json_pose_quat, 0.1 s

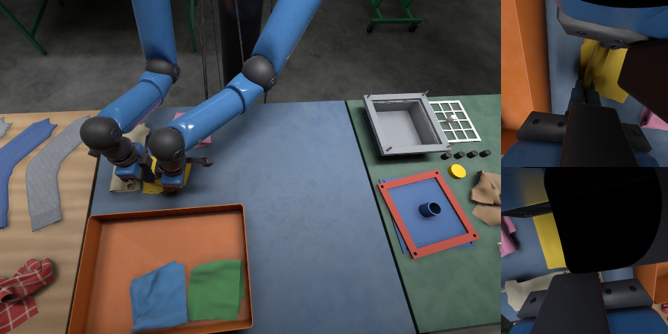R 504 -263 44, 9 12 -99, 100 2 9, 3. L 525 -173 43, 9 -12 -99, -100 -2 -8, 11. Base. Camera 738 10 704, -39 5 -92, 0 100 6
{"right": {"position": [0.504, -0.263, 0.044], "rotation": [0.011, -0.695, -0.715, -0.074], "gripper": 0.003}, "left": {"position": [0.525, -0.173, 0.043], "rotation": [0.013, 0.711, -0.700, 0.073], "gripper": 0.011}, "base": [0.000, 0.000, 0.000]}

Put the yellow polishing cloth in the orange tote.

{"right": {"position": [0.507, -0.263, 0.047], "rotation": [0.006, -0.692, -0.717, -0.080], "gripper": 0.000}, "left": {"position": [0.527, -0.173, 0.046], "rotation": [0.007, 0.711, -0.698, 0.080], "gripper": 0.005}}
